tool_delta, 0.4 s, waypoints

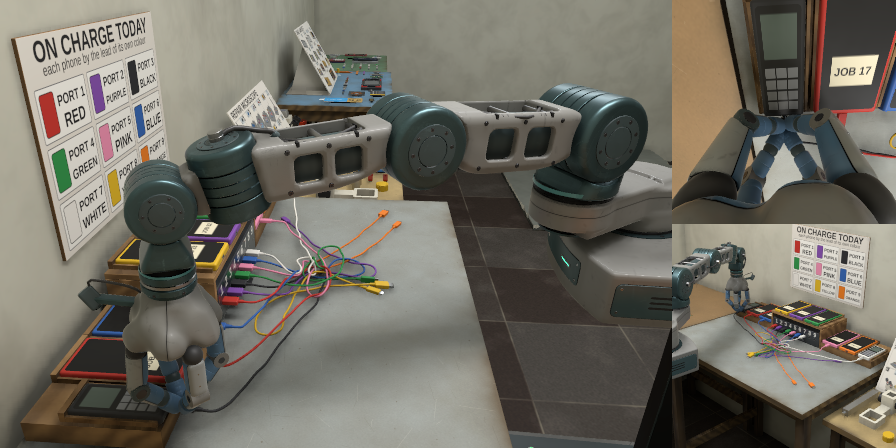R -185 478 521, -2 100 1, 79 2 61, 0, tips 0 -10 154, 13 0 156, 0 9 154, -8 0 154. Base. Camera 530, 0 42 91, 100 0 0

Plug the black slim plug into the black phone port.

R503498500502501500500t500518488i467500476m500472479r528500478 B500500500
